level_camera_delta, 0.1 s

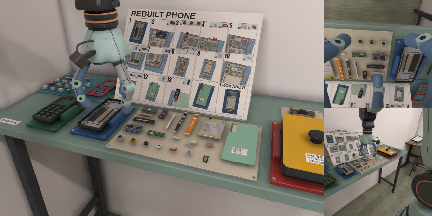R -112 255 509, 0 100 0, -67 0 74, 85, tips 0 -51 146, 44 25 147, -44 25 147. Camera 397, -1 48 88, 100 2 0

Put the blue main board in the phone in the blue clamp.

R481509511501504500501t500500500i501500500m499500500
